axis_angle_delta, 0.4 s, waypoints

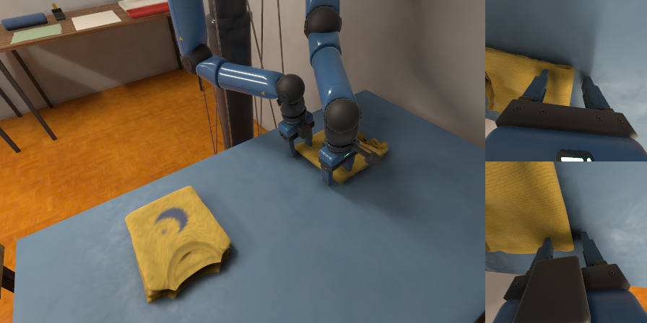R 378 -33 803, 6 23 -97, 1 -97 -23, 57. L 525 -18 803, 0 21 -98, 2 -98 -21, 66. Base. Camera 835 -480 1362, -63 33 -70, 51 86 -5

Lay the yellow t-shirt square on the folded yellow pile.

right position: 0.0 -0.4 -0.1; rotation: 1.00 0.06 0.00 1.6; gripper: 4.8
left position: 0.0 -0.5 0.0; rotation: 1.00 0.01 0.01 1.4; gripper: 5.5
base: 0.0 0.0 0.0
